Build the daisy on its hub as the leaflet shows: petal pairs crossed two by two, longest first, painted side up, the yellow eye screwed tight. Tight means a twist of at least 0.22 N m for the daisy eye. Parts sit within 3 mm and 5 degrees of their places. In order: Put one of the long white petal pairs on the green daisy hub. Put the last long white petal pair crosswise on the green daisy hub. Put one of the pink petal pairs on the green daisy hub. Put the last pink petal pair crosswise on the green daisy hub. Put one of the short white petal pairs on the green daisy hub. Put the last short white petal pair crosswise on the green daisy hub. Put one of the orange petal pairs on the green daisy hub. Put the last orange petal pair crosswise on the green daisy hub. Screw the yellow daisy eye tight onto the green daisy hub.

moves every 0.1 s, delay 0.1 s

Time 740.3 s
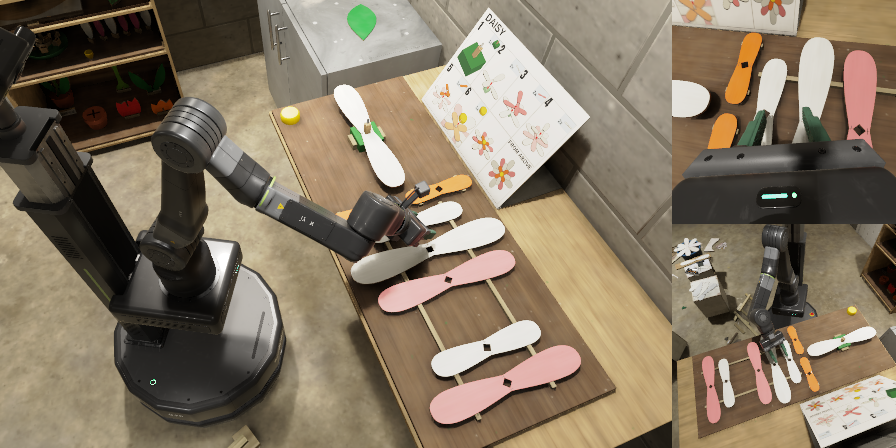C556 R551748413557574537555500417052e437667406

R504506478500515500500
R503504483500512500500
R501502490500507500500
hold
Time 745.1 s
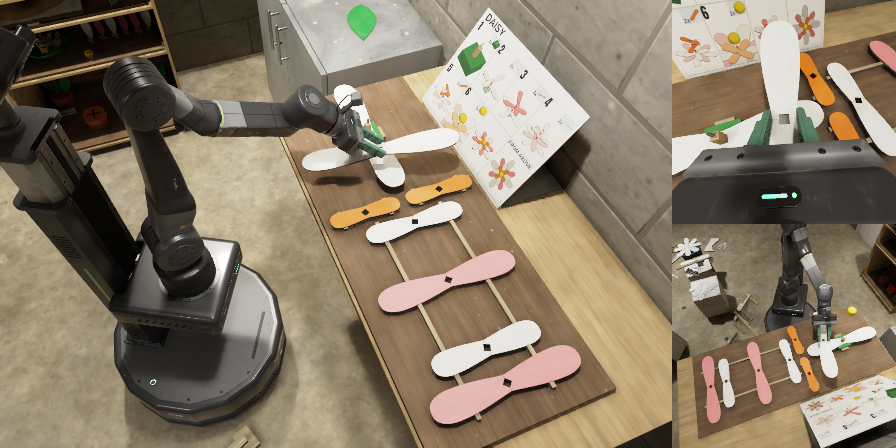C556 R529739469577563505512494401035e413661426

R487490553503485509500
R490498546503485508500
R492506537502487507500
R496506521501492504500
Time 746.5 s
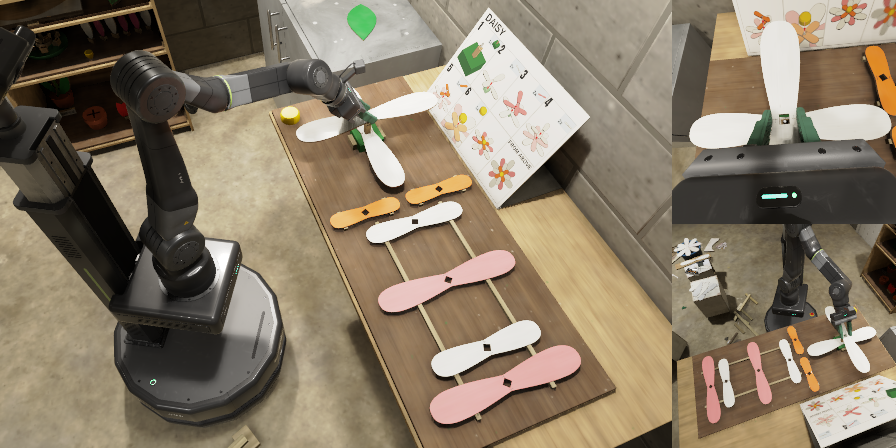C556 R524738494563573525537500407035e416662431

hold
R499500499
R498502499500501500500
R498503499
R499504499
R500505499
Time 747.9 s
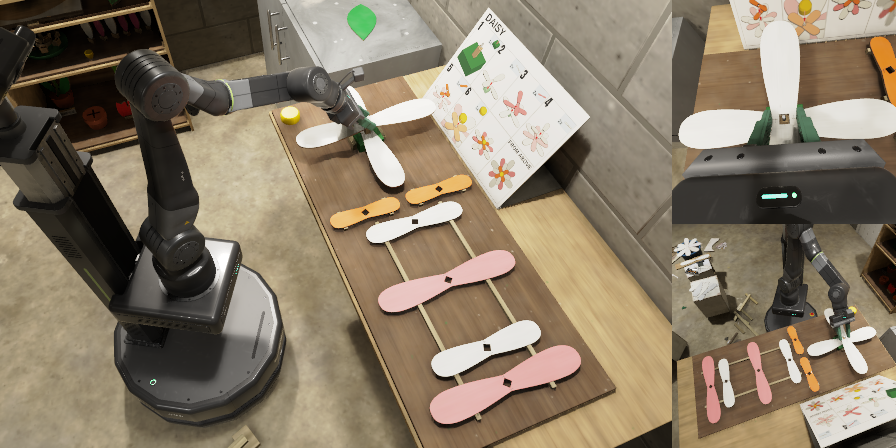C556 R523744493564573525536500407035e417662433

R500505499
R499505499
R499505499
R500505499
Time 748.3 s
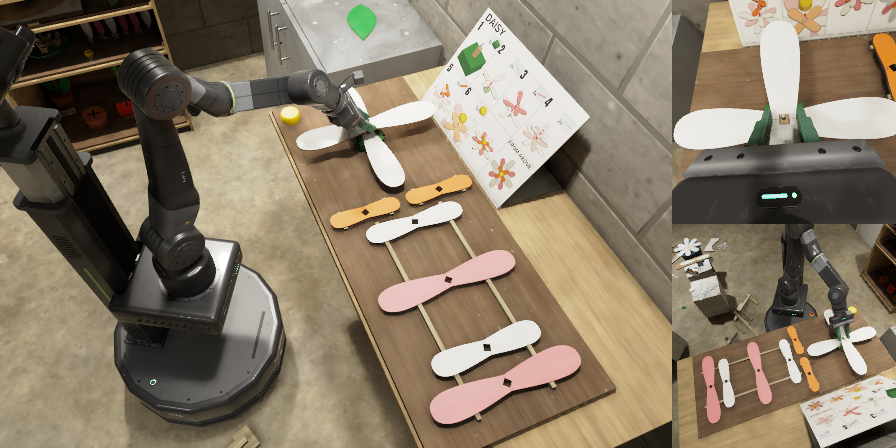C556 R523746493564573525536500407035e418662433

R500505499
R500505499
R499505499
R499505499
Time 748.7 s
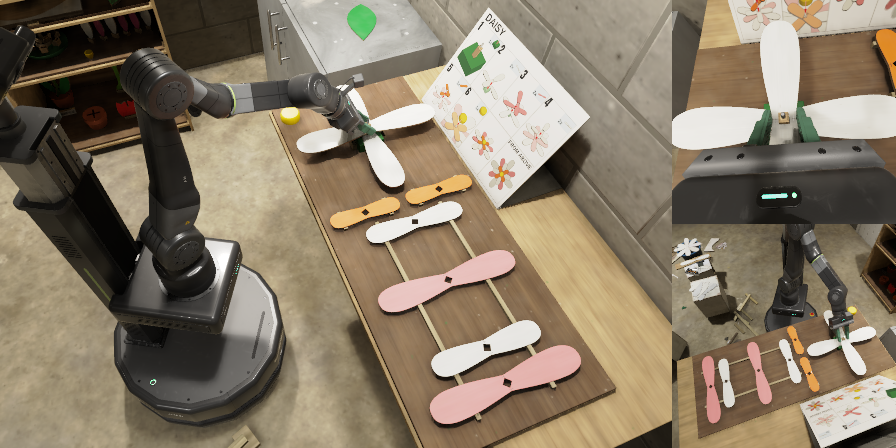C556 R523749493564573525536500407035e419663434

R499505499
R500504500500500500514
R500502500500500500513
hold
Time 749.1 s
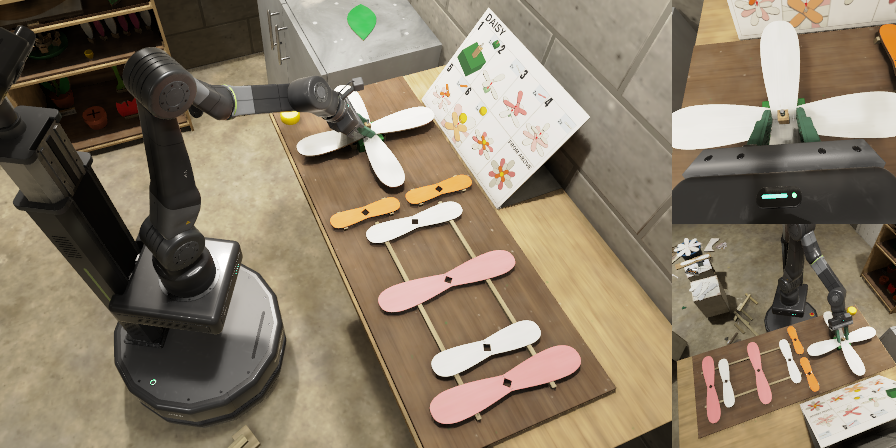C556 R523751493564573525536500407035e420663435

hold
hold
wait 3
R497494498500500500504
R494488497
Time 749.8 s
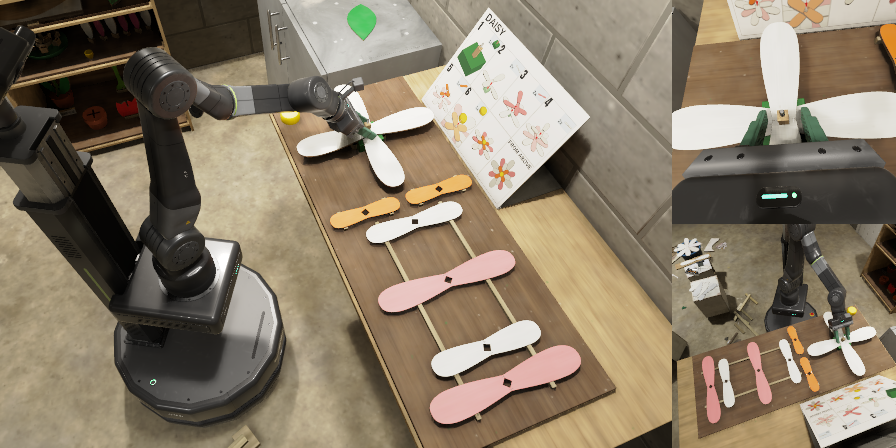C556 R523751493564573525536500407048e420663435

R489479495
R484475491
R483472480501502498500
R487475467500504497500
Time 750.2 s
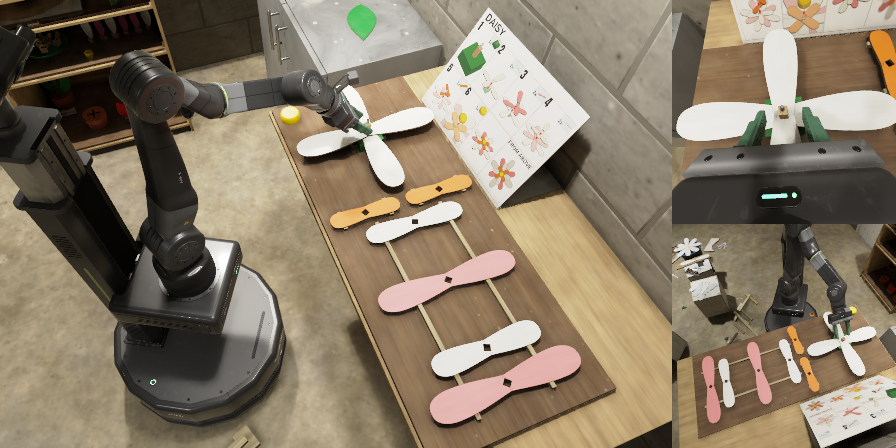C556 R519744491564573525536500407052e414661430

R496484455499506496500
R505494447499508495500
R512502444498509495500
R517506445498509495500
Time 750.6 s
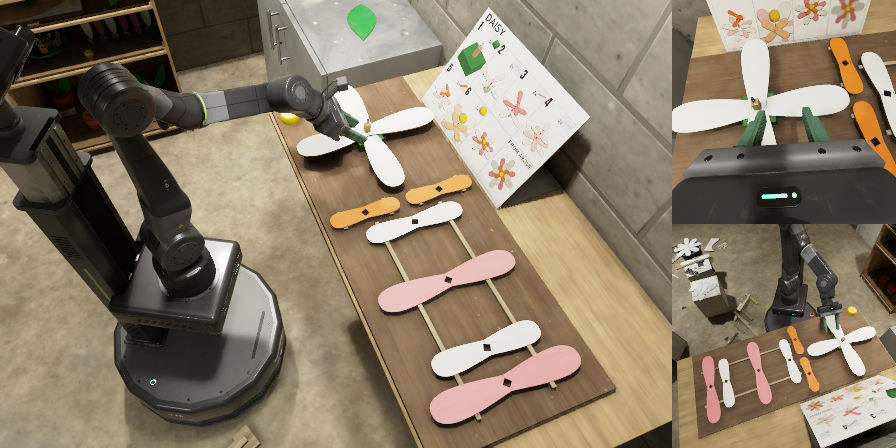C556 R517737474570569519528498404052e404660420

R520509447498509495500
R521511448498508495500
R522512450499506495500
R523512451501504496500
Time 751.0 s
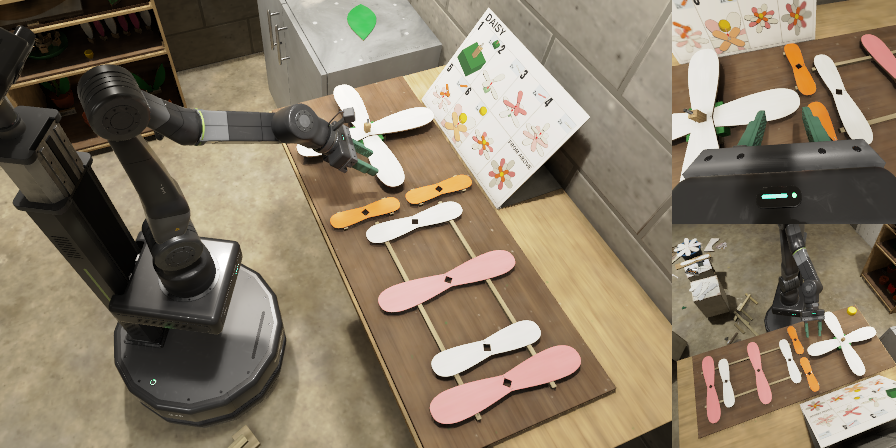C556 R524740451576564508516493402052e404660419

R523511451502502496500
R523510451503501496500
R523509453504500497500
R523507455504499497500
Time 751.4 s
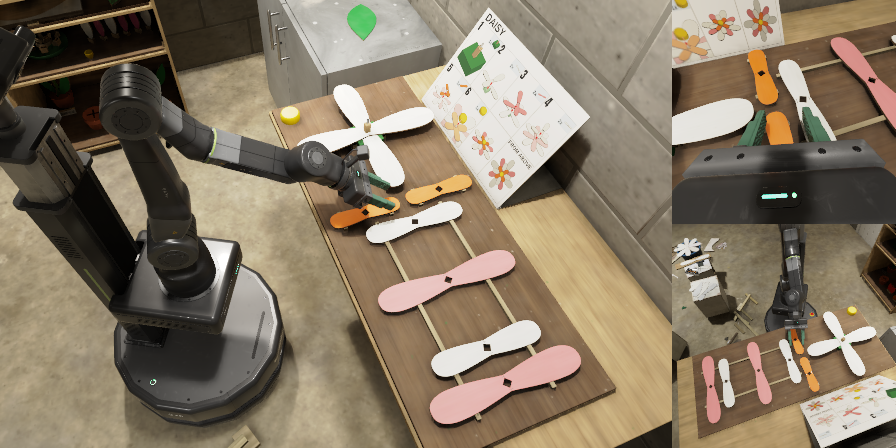C556 R534746430580560507512495401052e412661420

R523506454504497497500
R523505453504496497500
R524504452502496498500
R524503453501495499500
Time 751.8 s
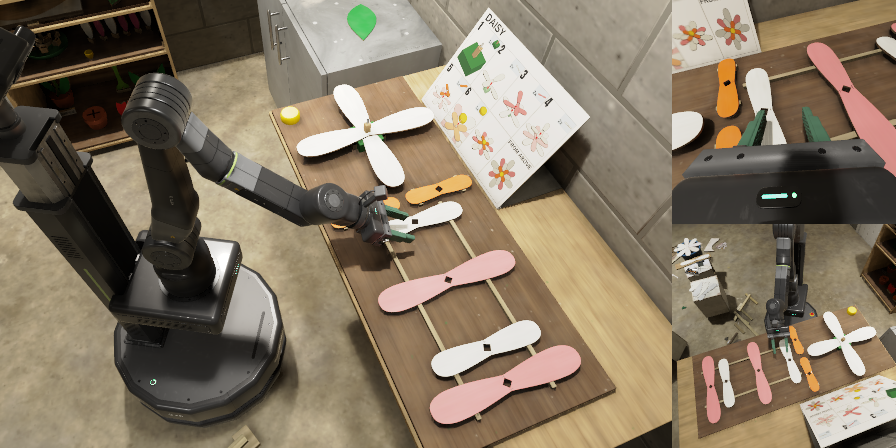C556 R544749411582556514516501401052e425663415

R523503452500495500500
R523502452500494501500
R524501453499494502500
R523500452499494503500
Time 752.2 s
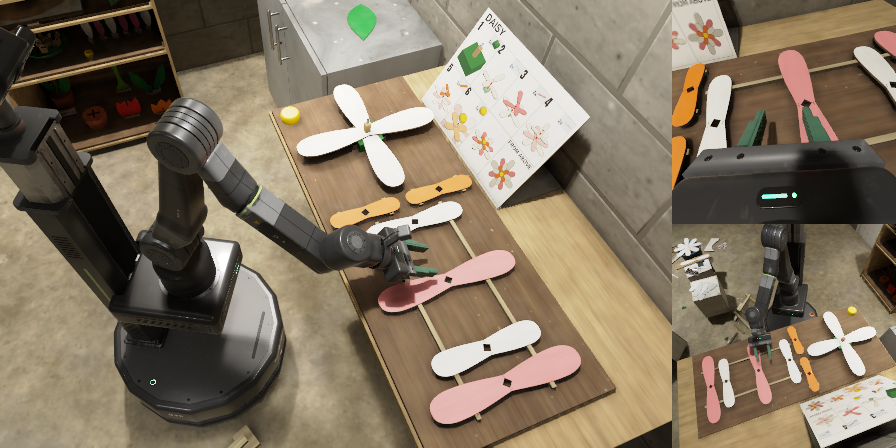C556 R554750390580556521524502403052e437667404

R523499452498494504500
R523499452498494505500
R523499453498495505500
R523498452499496505500
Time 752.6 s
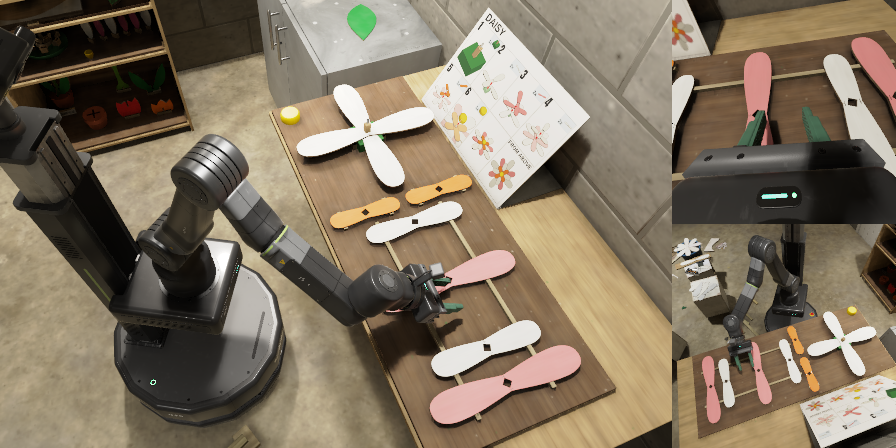C556 R565751369574562527533501406052e448675390

R523498452499497504500
R523498452499498503500
R522498452498499502500
R521498451
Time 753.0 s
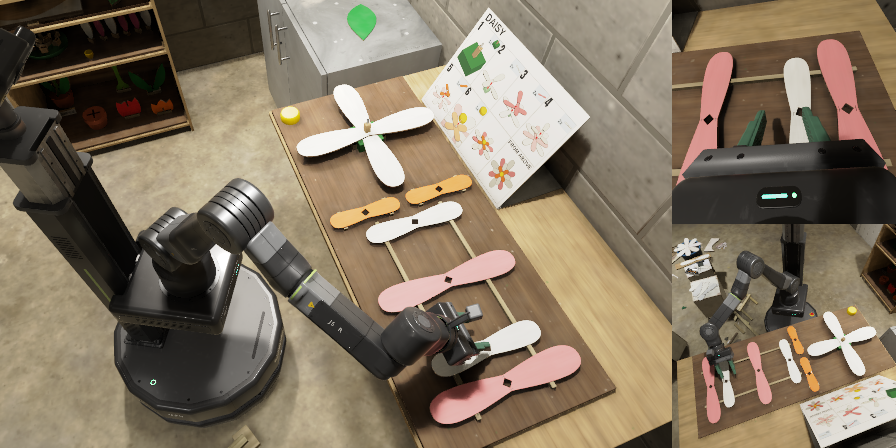C556 R575751348568567529537502407052e459687375

R519499454499501499500
R515499461499502499500
R509499476
R503498492
